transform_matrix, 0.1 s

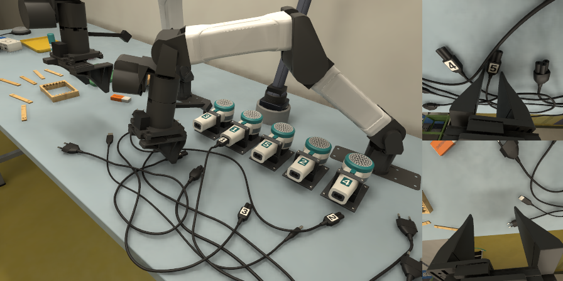R 330 -362 959, 7 0 -100, 1 100 0, 75. L 349 -98 863, 17 -6 -98, 35 94 0, 28. Camera 755 257 1269, -71 -44 -55, -56 83 6
right matrix: -0.997 0.011 0.074 0.330 0.011 1.000 -0.001 -0.362 -0.074 -0.001 -0.997 0.959; gripper: 0.075
left matrix: -0.923 0.345 0.171 0.349 0.340 0.939 -0.060 -0.098 -0.181 0.002 -0.983 0.863; gripper: 0.028

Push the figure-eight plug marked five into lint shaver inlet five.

right matrix: -0.997 0.010 0.074 0.330 0.010 1.000 0.000 -0.362 -0.074 0.000 -0.997 0.959
left matrix: -0.921 0.348 0.176 0.342 0.341 0.938 -0.066 -0.097 -0.188 -0.001 -0.982 0.863; gripper: 0.009
